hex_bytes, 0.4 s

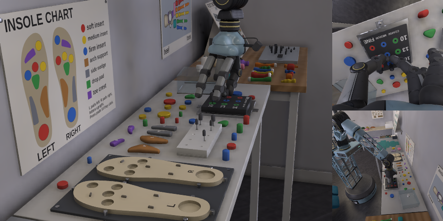R 174 350 1209, -3 100 -5, -62 -6 -78, 7, tips 0 -15 176, 30 110 168, 0 15 178, -30 109 168. Base. Camera 1210, -1 32 95, 100 3 0

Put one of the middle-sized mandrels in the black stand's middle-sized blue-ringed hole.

7FA800848800800800EF98007CC80C80080080080083480D800800800800800800
